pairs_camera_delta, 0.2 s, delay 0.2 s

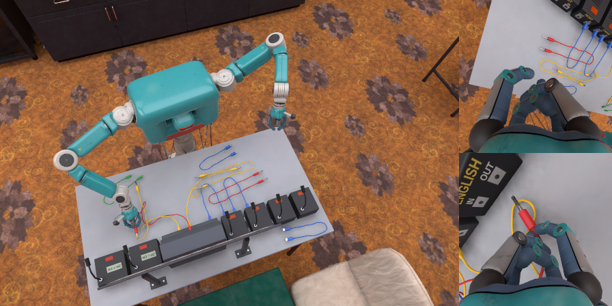R -486 376 1627, 15 83 54, -29 -49 82, 0, tips 0 18 96, 8 0 121, 0 -16 69, -7 0 121. L 240 -126 1614, -1 79 61, 1 61 -79, 0, tips 0 -18 96, 12 0 123, 0 16 68, -12 0 123. Base. Camera 1659, 1 -47 -88

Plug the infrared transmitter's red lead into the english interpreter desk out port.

R: position x=+3 y=+13 z=-4 rotation rx=-4.0 ry=+0.6 rz=-1.8 thumb thumb_x=+0 thumb_y=+6 thumb_z=-11 index index_x=-10 index_y=+0 index_z=-6 middle middle_x=+0 middle_y=-1 middle_z=+7 ring ring_x=+13 ring_y=+0 ring_z=-8 | L: position x=+0 y=+0 z=+0 thumb thumb_x=+0 thumb_y=-6 thumb_z=-11 index index_x=+0 index_y=+0 index_z=+0 middle middle_x=+0 middle_y=+0 middle_z=+7 ring ring_x=+0 ring_y=+0 ring_z=+0
